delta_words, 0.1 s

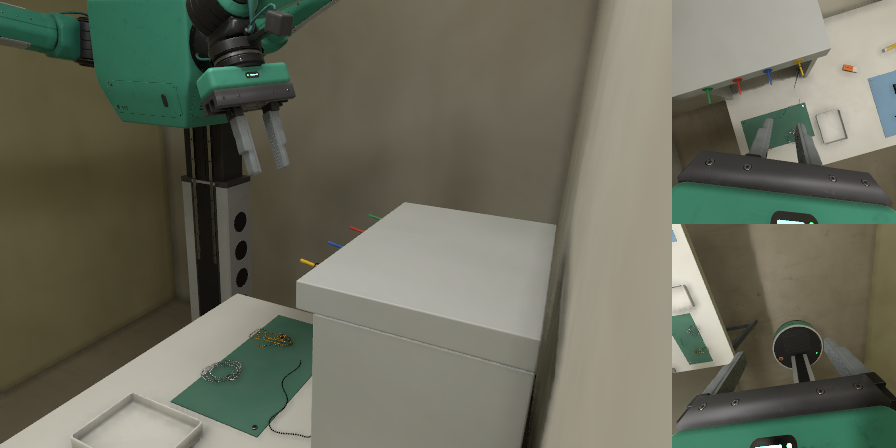R -622 13 829, 0 100 0, -90 0 44, 110. L -85 118 614, 30 93 -23, -78 9 -62, 32. Camera 464, 1 31 95, 100 -3 0

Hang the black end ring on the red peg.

R right 0 tipaway 0 L right 3 down 15 near 27 tipnear 4 ccw 8 tipright 1
